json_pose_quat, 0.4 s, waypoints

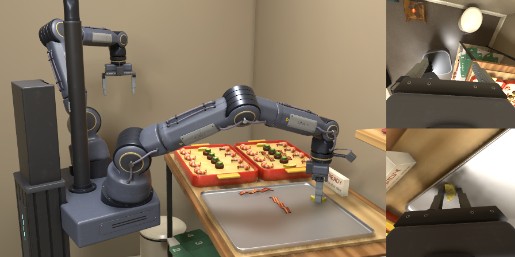R 583 -454 31, 0 0 -100, -78 -63 0, 35. L 310 432 265, 0 0 -100, 96 -27 0, 110. Base. Camera -488 -1331 601, 54 80 -25, 83 -56 0
{"right": {"position": [0.583, -0.454, 0.031], "rotation": [0.001, -0.903, 0.430, 0.000], "gripper": 0.035}, "left": {"position": [0.310, 0.432, 0.265], "rotation": [0.000, -0.796, -0.606, -0.001], "gripper": 0.110}, "base": [0.000, 0.000, 0.000]}

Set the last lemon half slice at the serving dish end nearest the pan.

{"right": {"gripper": 0.022}}
